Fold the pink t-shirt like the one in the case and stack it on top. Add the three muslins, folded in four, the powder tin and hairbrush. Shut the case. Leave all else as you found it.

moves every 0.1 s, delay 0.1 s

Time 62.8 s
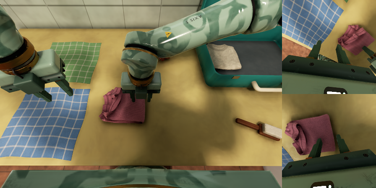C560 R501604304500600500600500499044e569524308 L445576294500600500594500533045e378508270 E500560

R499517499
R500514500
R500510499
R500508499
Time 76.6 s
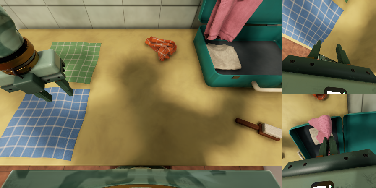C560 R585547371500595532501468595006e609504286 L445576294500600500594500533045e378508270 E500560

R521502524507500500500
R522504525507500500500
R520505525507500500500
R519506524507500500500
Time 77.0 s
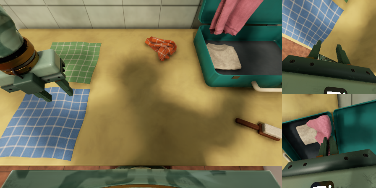C560 R594549382500591541501459591006e608508289 L445576294500600500594500533045e378508270 E500560

R517508522507500500500
R514508520507500500500
R509508517507500500500
R505508514507500500500
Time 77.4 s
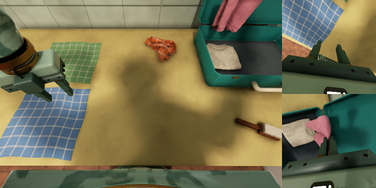C560 R601553391500587549501451587006e606514292 L445576294500600500594500533045e378508270 E500560

R503510510506501500500
R501511507
R499511505503500500500
R499513505503499500500
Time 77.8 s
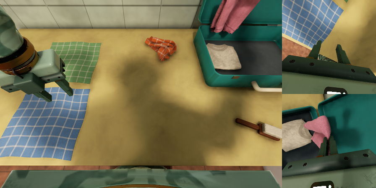C560 R602557395500584554501446584006e606517293 L445576294500600500594500533045e378508270 E500560

R500514503503500500500
R500514502
R500508500501500500500
hold
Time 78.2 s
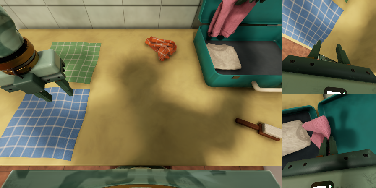C560 R602563396500582557501443582006e608521293 L445576294500600500594500533045e378508270 E500560

hold
hold
hold
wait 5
R500506495498500500500
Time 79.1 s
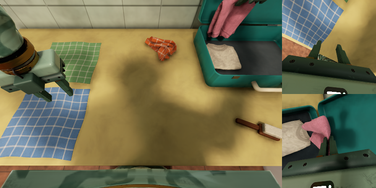C560 R602563396500582557501443582006e608521293 L445576294500600500594500533045e378508270 E500560

R500513491495500500500
R500515489494500500500
R499513488495500500500
R500511486495500500500
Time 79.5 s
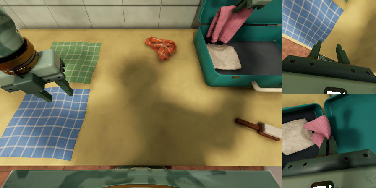C560 R601570392500586550501450586006e609522292 L445576294500600500594500533045e378508270 E500560

R500509486495500500500
R500509485495500500500
R500508484496500500500
R500507482496500500500e509497492
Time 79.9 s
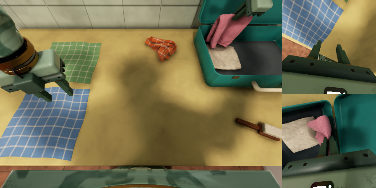C560 R601574385500590544501456590006e612522289 L445576294500600500594500533045e378508270 E500560

R500507482496500500500e508496492
R500508483496500500500e507498494
R500508484496500500500
R500509484496500501500
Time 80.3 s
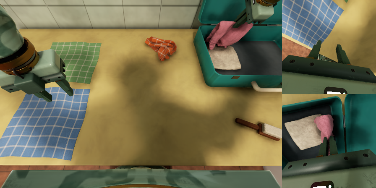C560 R601578378501592539501461592006e616521286 L445576294500600500594500533045e378508270 E500560

R500508484497500501500
R499508484497500500500
R500508484496500500500
R500509485496500500500
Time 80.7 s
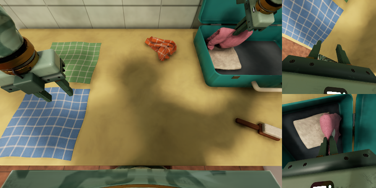C560 R601582371500594534501466594006e619521283 L445576294500600500594500533045e378508270 E500560

R500510486497500500500
R500511486497500500500
R500511486496500500500
R500512487496500500500
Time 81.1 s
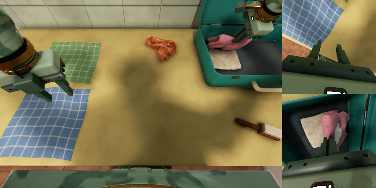C560 R601587365500596530501470596006e621523280 L445576294500600500594500533045e378508270 E500560

R500512487496500500500
R500513488496500500500
R500513488497500500500
R500513489497500500500
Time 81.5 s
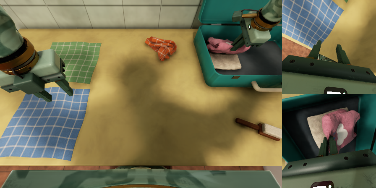C560 R601593360500597524501476597006e623524279 L445576294500600500594500533045e378508270 E500560

R500513489496500500500
R499514489496500500500
R500514490496500500500
R500515491496500500500
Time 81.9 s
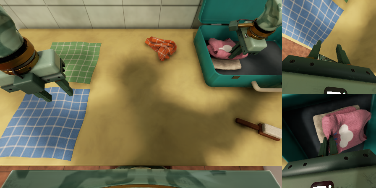C560 R601598356500598519501481598006e623526279 L445576294500600500594500533045e378508270 E500560

R500514492497499500500
R500508495498500500500
hold
hold
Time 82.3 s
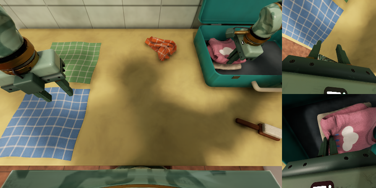C560 R601603353500599515501485599006e623528279 L445576294500600500594500533045e378508270 E500560

hold
R498500497
R497500495
R497500495
R497501495
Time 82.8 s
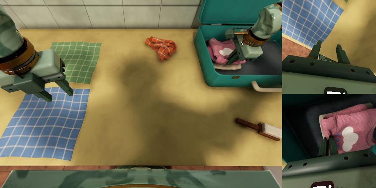C560 R600603352500599516501484599006e624528278 L445576294500600500594500533045e378508270 E500560

hold
hold
hold
R499499496500500501509
R499499493500500501523
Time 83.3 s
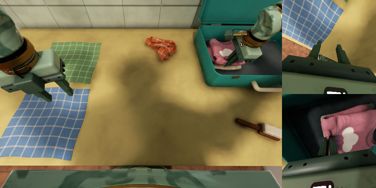C560 R600604351500599516501484599006e624528278 L445576294500600500594500533045e378508270 E500560

R500499493
R500499494500499500512
R500498496
R500497497499500500500
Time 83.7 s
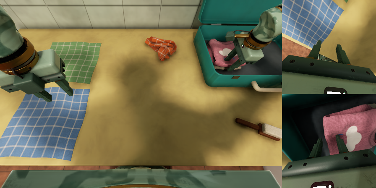C560 R600603349500599516501484599041e626528276 L445576294500600500594500533045e378508270 E500560

R500493498
R500487499498500500500
R501482499497500499500
R501480499497500499503
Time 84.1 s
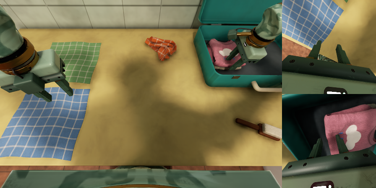C560 R600599348500599513501487599041e625525276 L445576294500600500594500533045e378508270 E500560

R502479499497500500500
R503479500497500500500e497488501
R504479504497500500500e494488505
R506478509496500500500e491489508
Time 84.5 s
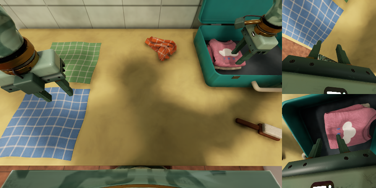C560 R601590348500600509501491600044e624521277 L445576294500600500594500533045e378508270 E500560

R509477513496500500500e487489514
R512477517496500500500
R514475520496500499500
R513477520496500499500
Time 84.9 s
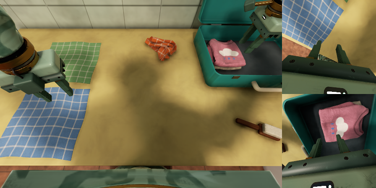C560 R605580354499600503501497600044e617516283 L445576294500600500594500533045e378508270 E500560

R508486512
R503495504
L500499499
hold
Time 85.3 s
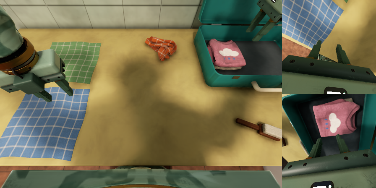C560 R608575359500600500501500600044e613515287 L445576294500600500594500533045e378508270 E500560

R497500499501501500500
R486499499503507501500
R473498498506513502500
R468498497507516503500
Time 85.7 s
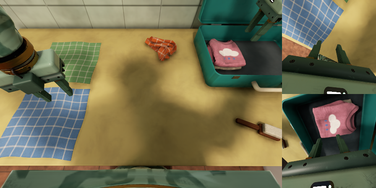C560 R604575359499600503508497600044e615514285 L445576294500600500594500533045e378508270 E500560

R467498497507517504500
R468498498507516503500
R469499498507516503500
R469499497507516504500
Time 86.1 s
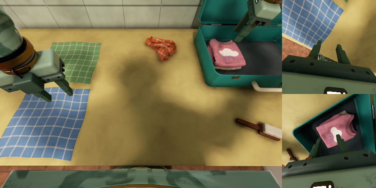C560 R591574358497599513530489595044e617515283 L445576294500600500594500533045e378508270 E500560

R470499497507516503500
R471499498507516503500
R470499498507516503500
R471499497507516503500
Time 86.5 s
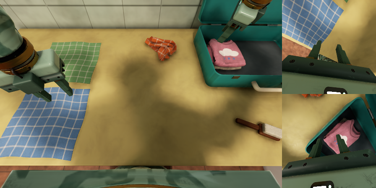C560 R576574357498597526556480580044e617515284 L445576294500600500594500533045e378508270 E500560

R472499498507516504500
R472500498507515505500
R472501498507513507500
R471503498508513508500
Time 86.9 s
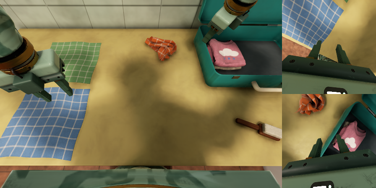C560 R565574357500594535572476565044e615515286 L445576294500600500594500533045e378508270 E500560

R472506498508513508500
R472509497508513508500e494505507
R472511497508512508500
R473513498508512508500
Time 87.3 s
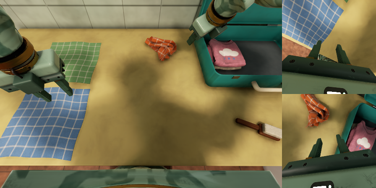C560 R550577356497588548588479543044e611519290 L445576294500600500594500533045e378508270 E500560

R474515498508513509500
R475517498508513509500
R474518498508512508500
R475519498508512508500
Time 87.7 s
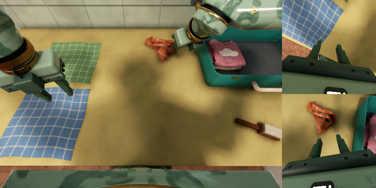C560 R539585356497581559596487523044e604526296 L445576294500600500594500533045e378508270 E500560

R475521497508513508500
R475522497508513508500e471507516
R478521498508512508500e462484516
R488512498505507505500e471480510
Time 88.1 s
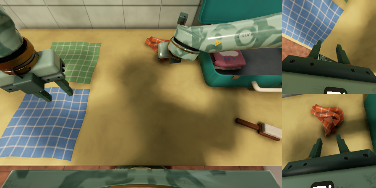C560 R527594355500573569600497503044e591527303 L445576294500600500594500533045e378508270 E500560

R497502499
hold
hold
R500505504
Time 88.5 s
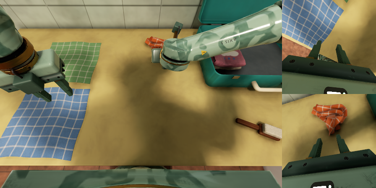C560 R526596355500570571600500499044e589525304 L445576294500600500594500533045e378508270 E500560

R499511509500500500497
R499512511
R499511510e494506502
R499509509500500500500
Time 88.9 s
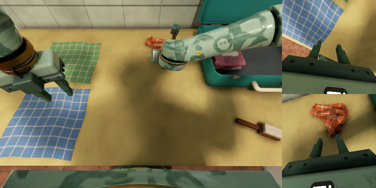C560 R525600358500571571600500499041e588528304 L445576294500600500594500533045e378508270 E500560

R500508508499500500500
R501509508498500500500
R500507508
R499506506499500500500
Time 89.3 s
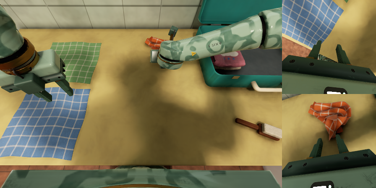C560 R525605363501572569600500499041e585532305 L445576294500600500594500533045e378508270 E500560

R500505505499500500500
R500503503499500500500
R500500501
hold
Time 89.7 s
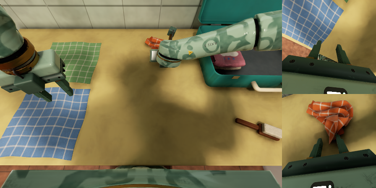C560 R525607365501573568600500499041e585533306 L445576294500600500594500533045e378508270 E500560

hold
R500500499500500500491
hold
R500499500500500500492
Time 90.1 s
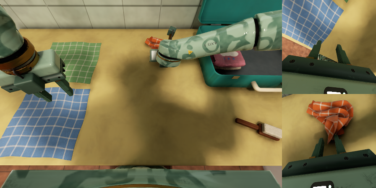C560 R525607365501573568600500499032e585533306 L445576294500600500594500533045e378508270 E500560

R500499500
hold
R500500500500500500492
hold
